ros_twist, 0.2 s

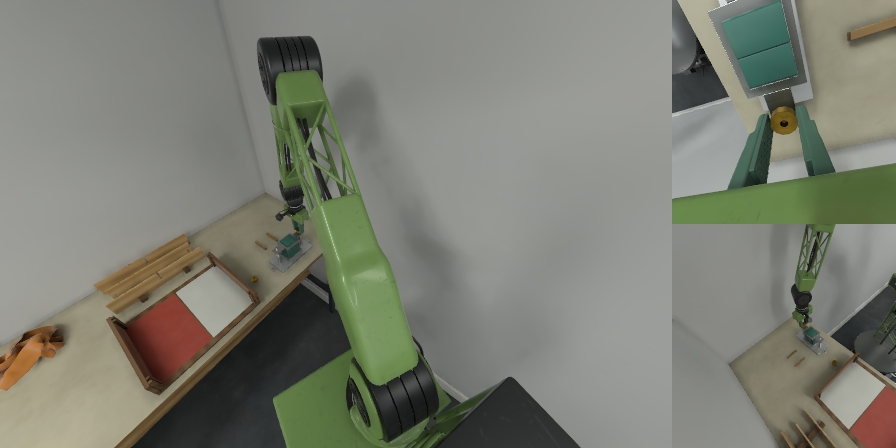R 772 -79 108, 0 0 -100, 94 35 0, 29. Camera 12 154 882, 63 -36 -69, -50 -87 0

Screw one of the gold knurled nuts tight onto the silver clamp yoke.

twist: {linear: {x: 0.002, y: 0.001, z: -0.001}, angular: {x: 0.00, y: 0.00, z: -1.54}}
gripper: {position: 0.000}
